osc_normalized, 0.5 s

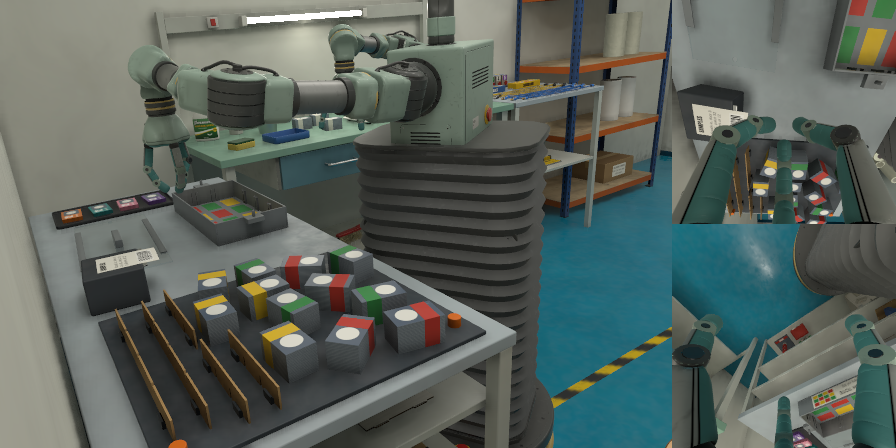R 384 -203 200, 0 0 -100, 10 100 0, 142, tips 0 -82 147, 71 41 147, -71 41 147. L 465 462 189, 0 0 -100, 7 -100 0, 23, tips 0 20 147, 17 -10 147, -17 -10 147. Base. Camera -382 1279 478, 46 -82 -34, -88 -47 -8

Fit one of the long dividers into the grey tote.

[0.000, 0.000, 0.000, 0.000, 0.000, 0.000, -1.00, 0.000, 0.000, 0.000, 0.000, 0.000, 0.000, 0.000, 0.000, 0.000, -0.388, 0.564, -0.227, -0.006, -0.004, 0.183, 0.66, 0.000, 0.000, 0.000, 0.000, 0.000, 0.000, 0.000, 0.000, 0.000, 0.000, 0.000, 0.000]
